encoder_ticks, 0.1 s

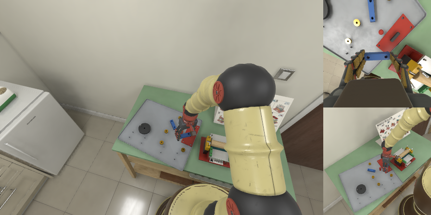R joints -2 6 43 103 1 27 -11, 483 15 128, 0 0 -100, 21 -98 0, 79. Torso joints 349. Base. Camera 53 187 974, 61 -4 -79, -6 -100 0
2031,2119,2543,3220,2056,2355,1921,79,349,0,0,2048

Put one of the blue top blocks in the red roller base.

2068,2094,2535,3238,2055,2375,1770,70,349,0,0,2048
